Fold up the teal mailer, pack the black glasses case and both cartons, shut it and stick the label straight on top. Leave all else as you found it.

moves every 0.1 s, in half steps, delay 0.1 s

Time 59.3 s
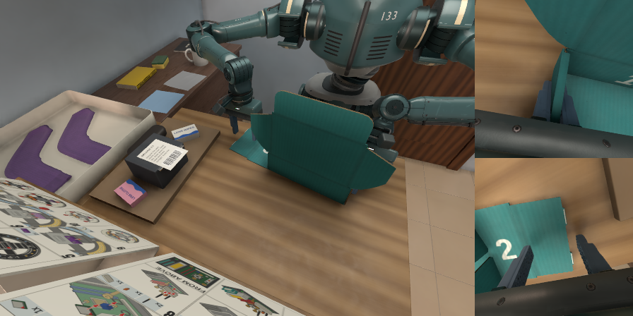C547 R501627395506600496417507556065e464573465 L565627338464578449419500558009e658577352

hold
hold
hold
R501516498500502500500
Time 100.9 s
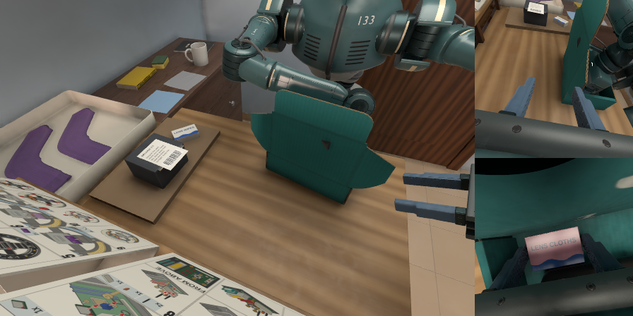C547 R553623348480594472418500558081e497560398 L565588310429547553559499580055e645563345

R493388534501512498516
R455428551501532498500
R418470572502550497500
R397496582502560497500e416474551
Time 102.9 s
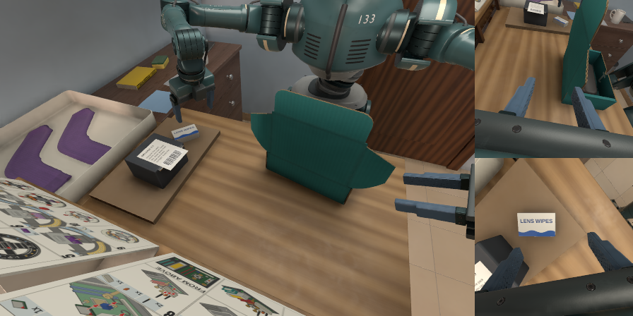C547 R457605398489598518585500553097e448554462 L566588311429547553559500580055e645562345

R472552502500516500500
R496538499
hold
hold
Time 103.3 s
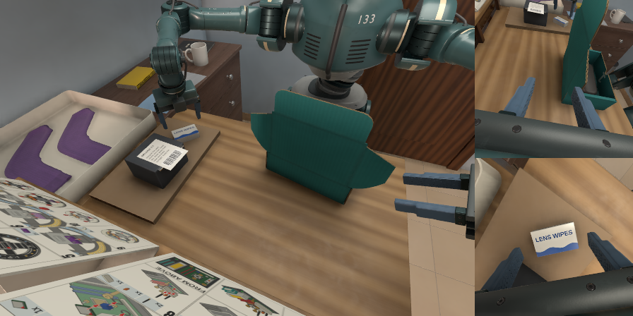C547 R451613398491598519591500542097e447556462 L566588310429547553559499580055e645562345

hold
hold
hold
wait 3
R500524500
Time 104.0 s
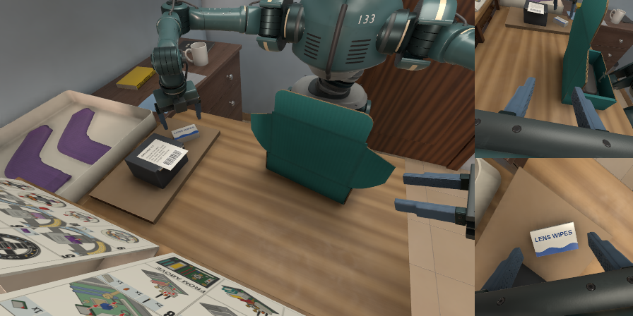C547 R451613398491598519591500542097e447556463 L566588311429547553559500580055e645562345

R500548500500498500497
R499558502
R500550500
R500536500500500500497
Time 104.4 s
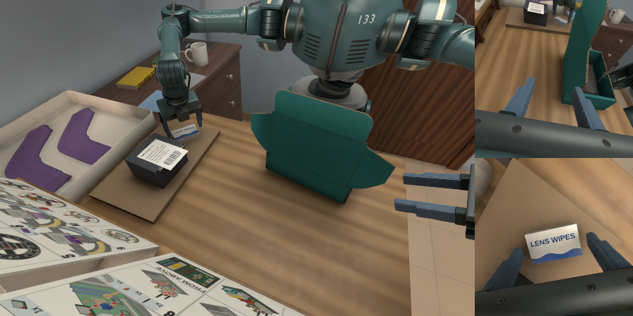C547 R451623398491598519590500543094e447560462 L566588311429547553559500580055e645562345

R500524500e501498496
R500512500500500500497e501496496
hold
R500500500500500500497
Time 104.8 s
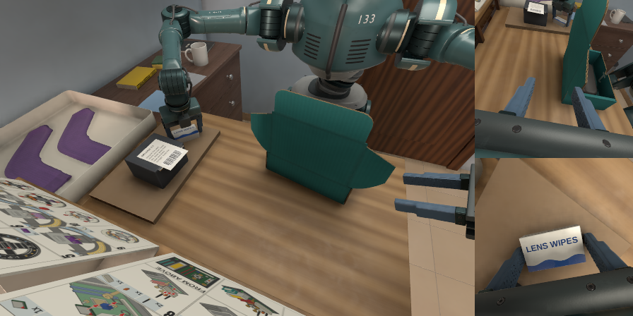C547 R451626398491598519590500543088e447560461 L566588311429547553559500580055e645562345

hold
R500500500500500500497
hold
R500500500500500500497
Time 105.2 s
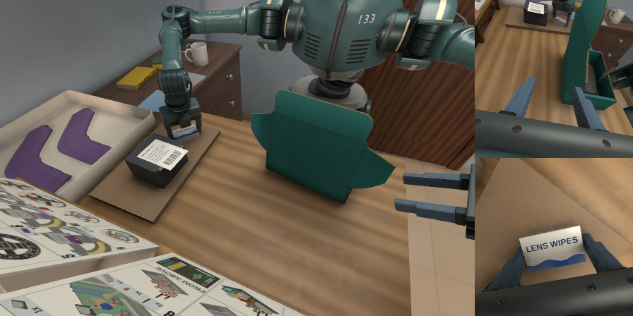C547 R451626398491598519590500543082e447560461 L566588311429547553559500580055e645562345

hold
R502500501500500500497
hold
hold
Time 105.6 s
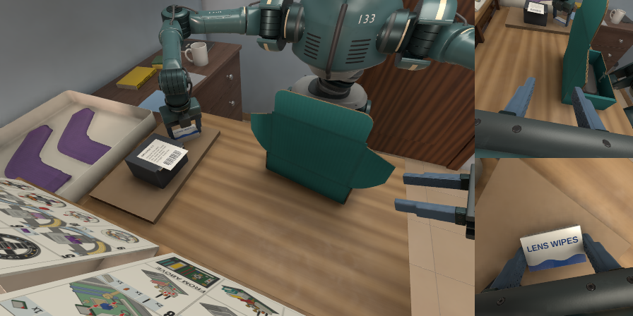C547 R451626398491598519590500543079e447560462 L566588311429547553559500580055e645562345

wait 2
R501448498
R508400499498496499500
R540394499498480499500
R577424502500462500500
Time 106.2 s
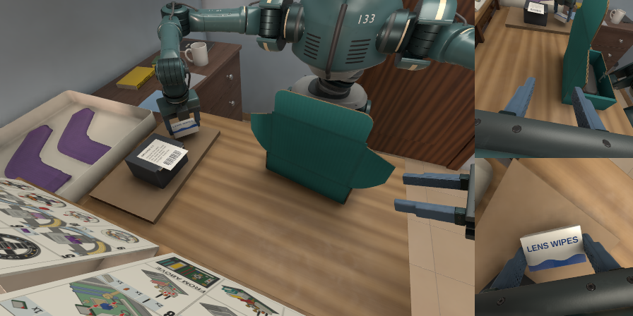C547 R453613398491598518589500545079e448556463 L566588311429547553559500580055e645562345

R605460500502448501500
R619486500502440501500e506480470
R625500499500438500500e511478456
R628502499500438500500
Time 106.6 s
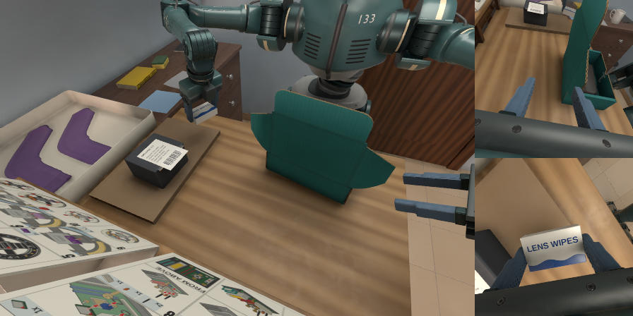C547 R475606399484598514566500575079e449551457 L566588311429547553559499580055e645563345

R628502499501438498500
R628502499501436498500
R620500489501436498500
R608500475501438498500
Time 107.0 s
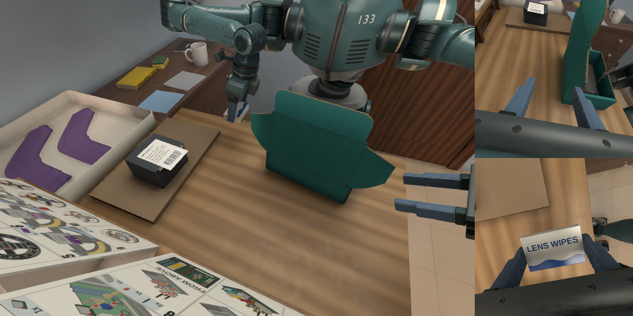C547 R501606399479598506526500597079e454548441 L566588311429547553559499580055e645562345

R588500454501438498500e546484417
R568500438500438497500
R554500426498438499500
R549502419500438500500
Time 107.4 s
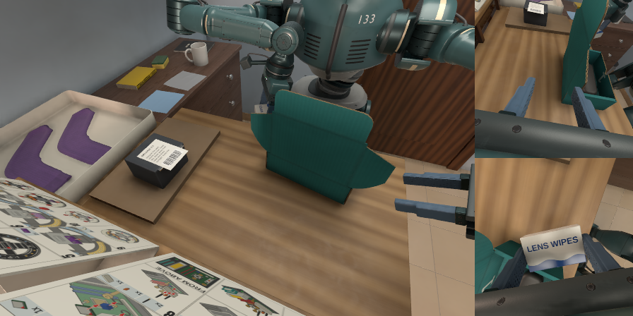C547 R518606389479598496482500598079e464546425 L566588311429547553559500580055e645562345

R548500417500438500500
R548500417501438498500
R549500419501436498500
R547502423498438499500
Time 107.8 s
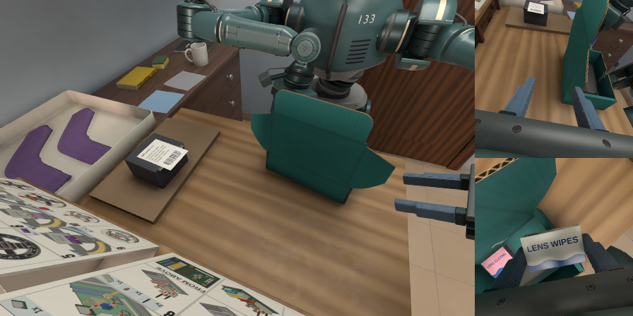C547 R528606372483598489441499580079e473548414 L566588311429547553559500580055e645562345

R536508437498452499500
R524514458500468500500
R512512479500484500500
hold
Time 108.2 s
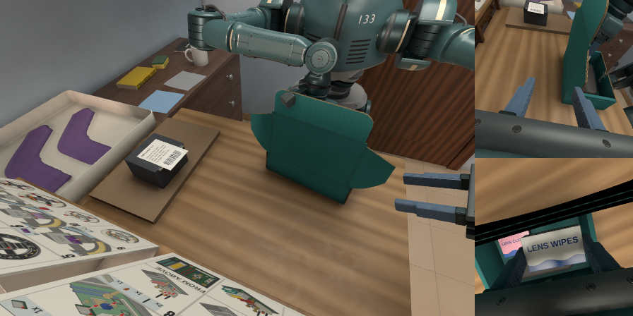C547 R535608361488598484419499558079e478550409 L566588311429547553559500580055e645562345

hold
hold
hold
R497540500
R497578500
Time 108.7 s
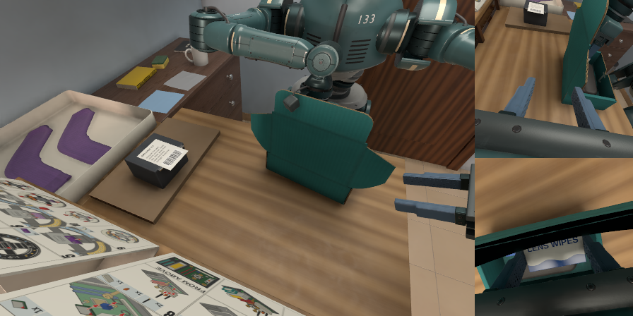C547 R535609360488598483418500558079e478552409 L566588311429547553559500580055e645562345

R494590501500498500500
R493572500
R490554500
R491540499499500502507
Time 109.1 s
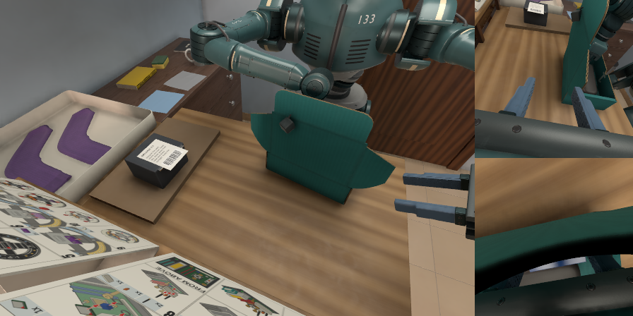C547 R534625361488598483418500557079e477560409 L566588311429547553559500580055e645562345

R496522499
R500506500500500500500
hold
hold
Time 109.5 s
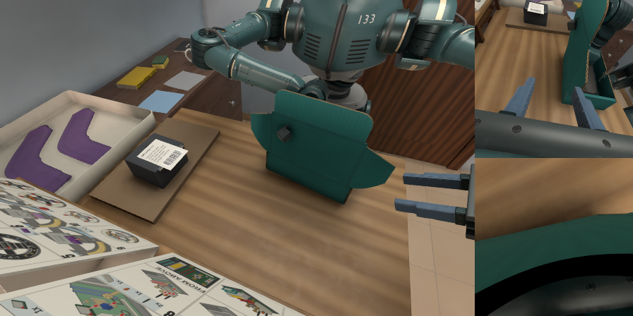C547 R533629361488598483418500557086e477561409 L566588311429547553559500580055e645562345

R500500500
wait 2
R509448511 L457500509
R514398525501502498500 L417500518500502500500
R504384544504514491500e479438527 L392500525500504500500
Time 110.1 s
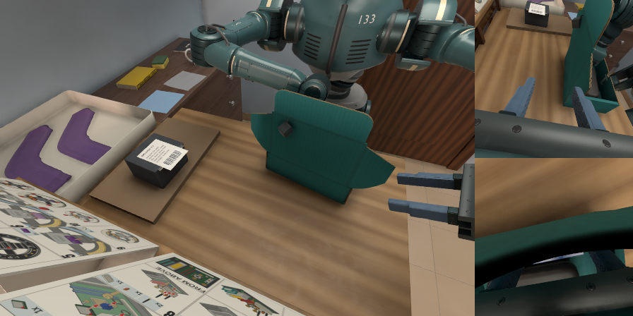C547 R535619363488598483418500557086e476556410 L557588312429547553560500580055e640562344

R488408560511526481460 L395500522500504500500
R473438567516534474460 L395502522
R465466568519540469460 L399502522500502500500
R462480569520542468464 L417500518
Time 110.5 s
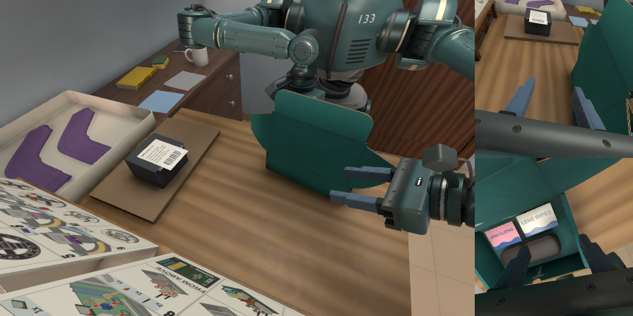C547 R530605376502600494434506575063e466552420 L536588317431547555562500578055e623563343

R463482567519542469500 L439500514
R464480565521542470500 L468500507499500502500
R463480564521542470500
R459480562519542469500
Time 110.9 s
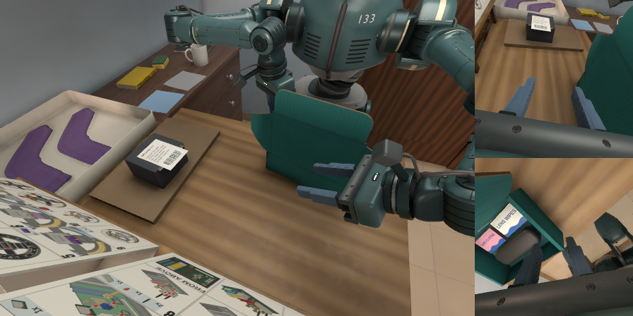C547 R523601389524597504461506592036e454556438 L527588319431547555562500578055e616563344

R456478557515542469500
R446478543511542466500
R433478526507542466500e479518614
R421476506500542466500e488514611
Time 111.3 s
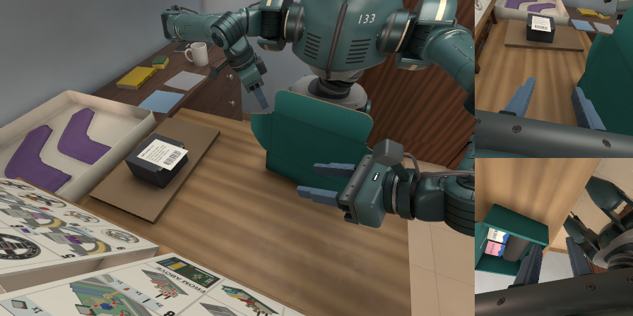C547 R511596398547588501492504600036e447560461 L528588319431546555562500578055e616563344

R410476493494542467500
R403476486491542467500
R400476482490540466500
R400476482490540466500
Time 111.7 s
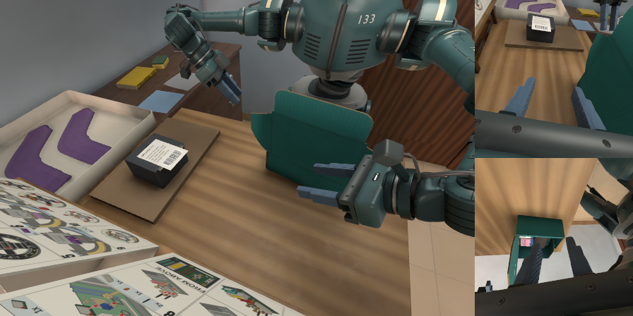C547 R492591395564574479523507597036e447564480 L528588319431546555562500578055e616563344

R400474482490542466500
R399474484490542466500
R400474482491540467500
R418478484492534473500
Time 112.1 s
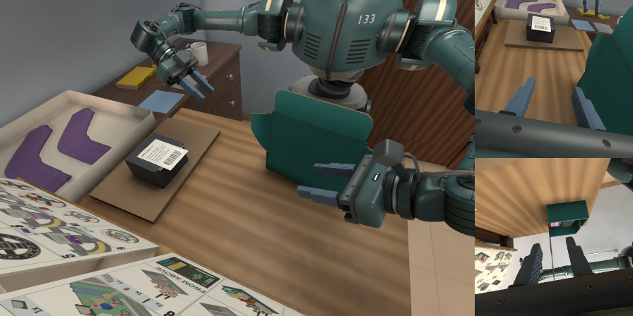C547 R471585391570555455552503585036e449565489 L528588319431546555562500578055e616563344

R440484488494526481500
R469492495497514491500
hold
R500500500
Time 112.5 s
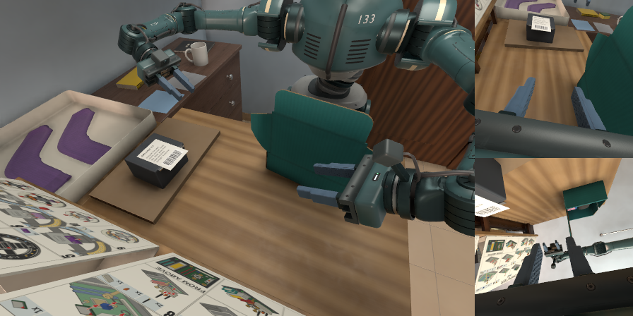C547 R462583390569547445562500578036e449565491 L528588319431546555562500578055e616563344

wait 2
B499504501
B498510503
B497518505
L504500498500500500500 B496525507
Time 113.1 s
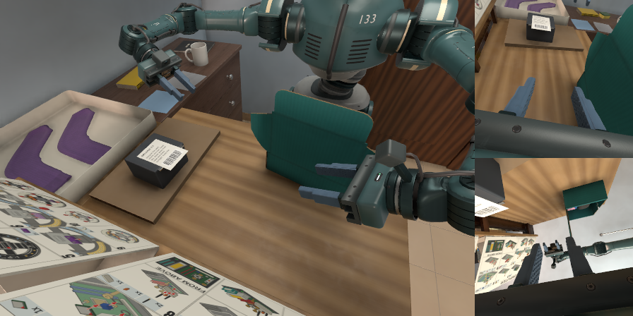C547 R465583388569547445562500578036e453565489 L531588318430547555562500579055e621563343

B494530509
B493533510
B493534510
B494534510
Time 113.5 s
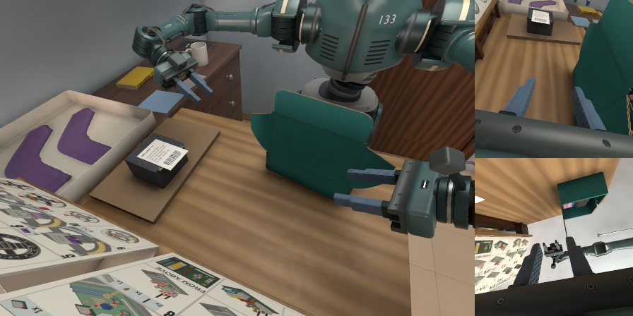C547 R480583382571547447560500580036e465565482 L547588313429547553560500580055e637563341

B495532509
B495528508
B496523507
B497516505
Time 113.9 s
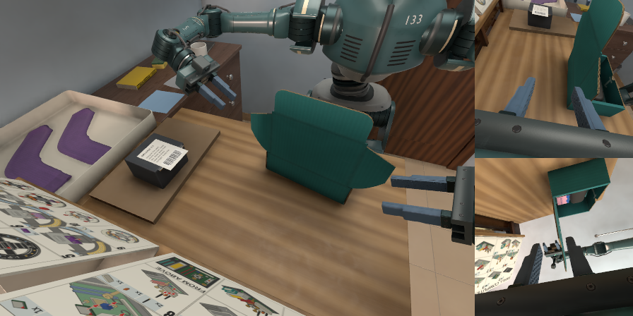C547 R494583376572547449558500582036e476565476 L563588309428547551558500582055e652563339

B498509503
hold
hold
hold
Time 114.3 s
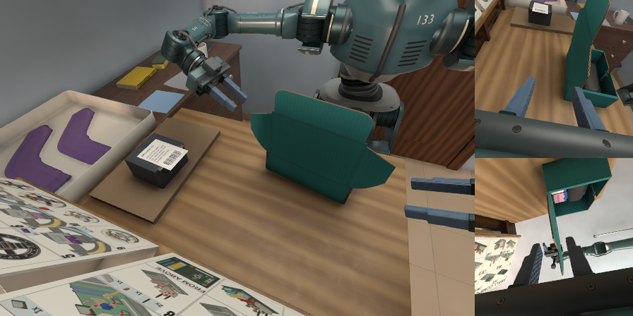C547 R498583375572547450557500582036e478565475 L568588308427547550557500582055e654563339

hold
hold
R528506478
R554514457500502500500
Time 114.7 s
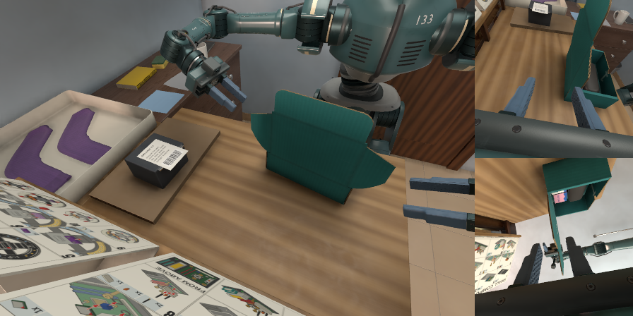C547 R498583374572547449557500582036e478565474 L567588308427547551557500582055e654563339

R571520447
R570520449
R570520449
R565520452500500500483
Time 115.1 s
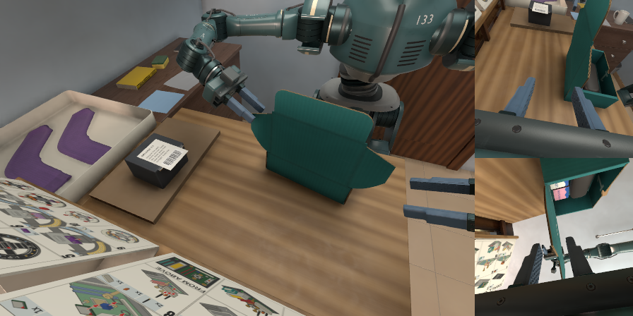C547 R513587364572547449558500582036e477567466 L567588308427547550557500582055e654563339

R541512473
R517504493500500500465 L495504504
L470522525
L451538546500502500500
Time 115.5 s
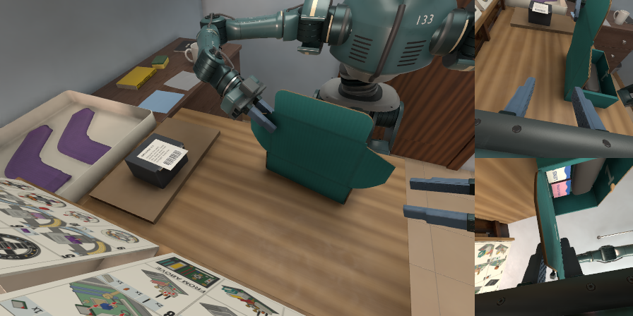C547 R520589359572547449558500582012e477568462 L567589308427547550557500582055e654564339

L474532555
L512512552
L527500548
L517498549
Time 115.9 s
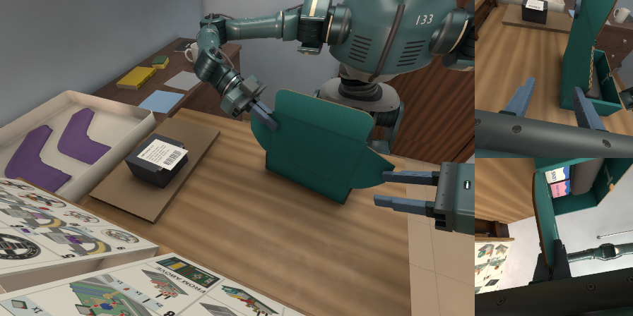C547 R520589360572547449557500582003e477568462 L564594319428547551558500582055e663565339

L500500549
L488500548
L478500546
L470500543501500498494
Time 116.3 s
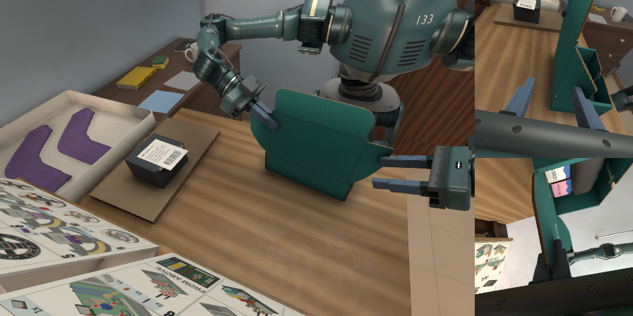C547 R520589360573547450557500582003e477568462 L564594329428547551558500582055e668565339

L465500539
L464498534500500500484
L467498526
L466500520500500500484
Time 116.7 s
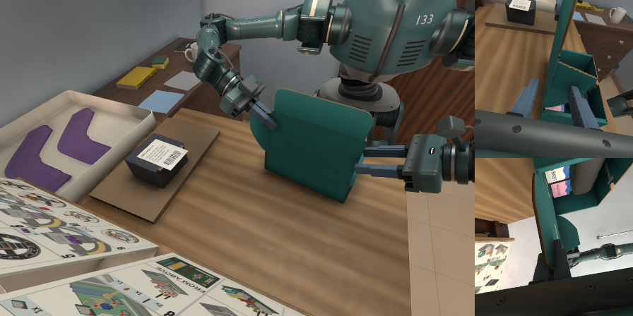C547 R520589360572547449558500582003e477568463 L557594336428547551558500581038e665564339

L466500513
L469500505500498500481
L474500502
L482500497
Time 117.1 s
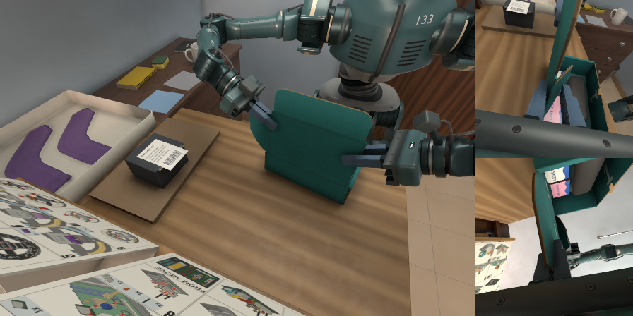C547 R520589360572547449558500582002e477568463 L551594338428547551558500582012e660564339

L490500498
L497500498
hold
L500500500500500500489
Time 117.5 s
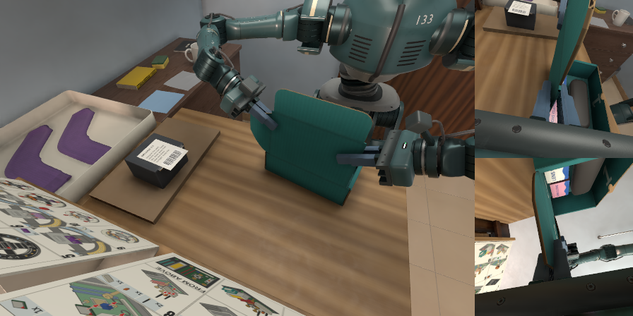C547 R520589359572547449558500581002e477568463 L549594338428547551558500582011e659564339

hold
hold
hold
R502500501500500500515
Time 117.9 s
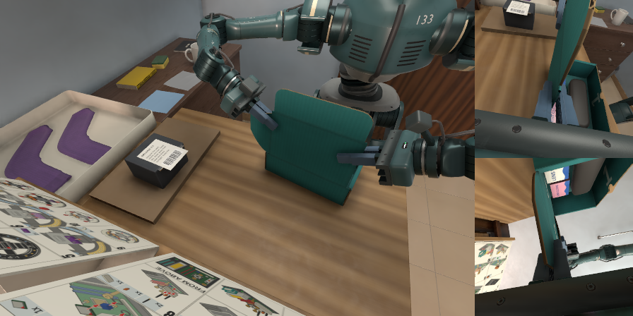C547 R520589359572547449558500582002e477568463 L550594338429547552559500581007e658564339

L497500498
hold
hold
R495496504500500500514
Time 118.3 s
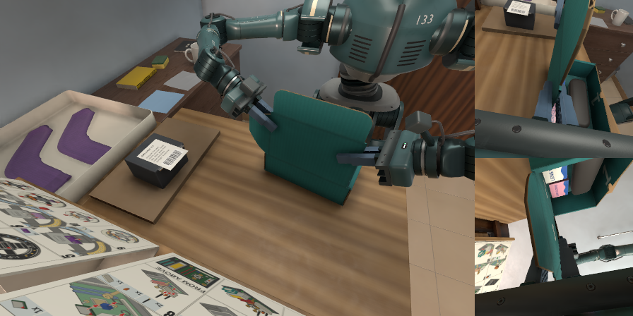C547 R520589360572547449558500582018e477568463 L549594338428547551558500581007e658564339

R469472520
R440446534500500500519
R413444520
R406464495501500498515
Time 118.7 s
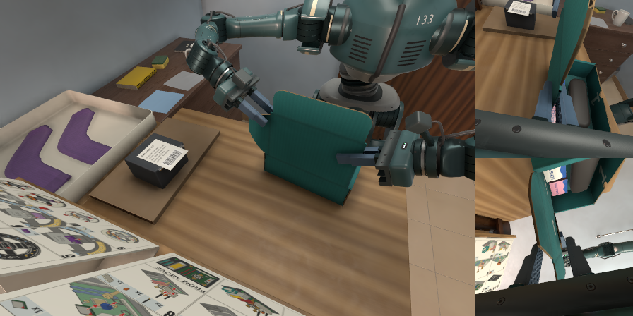C547 R512582364572547449558500582045e477566466 L549594338428547551558500581007e658564339

R425508472e496498461
R452544464
R477542474
hold
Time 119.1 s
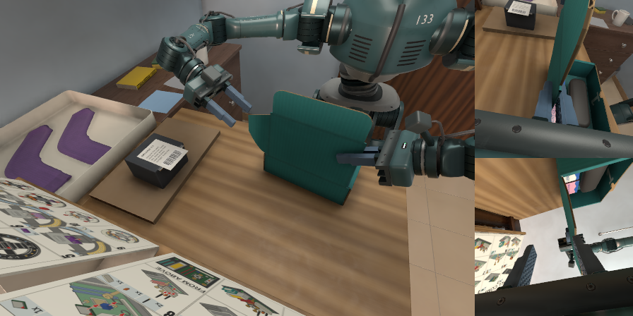C547 R498585358572547449558499582055e477567458 L549594338428547551558500581007e658564339

R498502499
hold
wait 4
R499500502
hold
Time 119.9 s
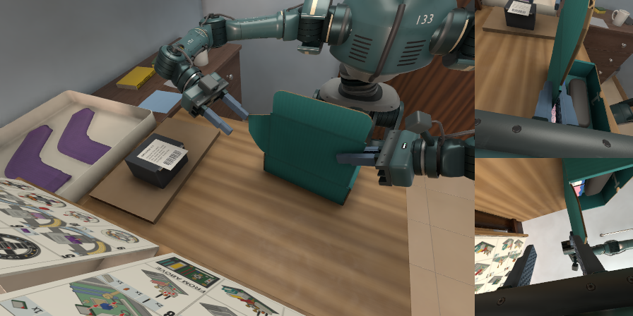C547 R497586358572547449558500581055e477567458 L549594338428547551558500581007e658564339

hold
hold
R502532494500496500500
R505558493498494499500
